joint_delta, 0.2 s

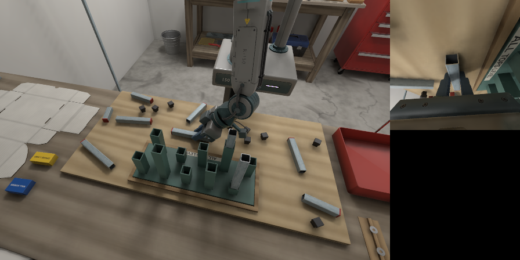R joints 9 41 12 122 -73 47 -23, 476 -127 33, 0 -60 -80, 100 -1 1, 20. Torso joints 570. Base. Camera 873 -30 559, -61 -16 -77, -24 97 -1

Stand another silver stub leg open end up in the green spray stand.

R538455519496548462491481 B500500500
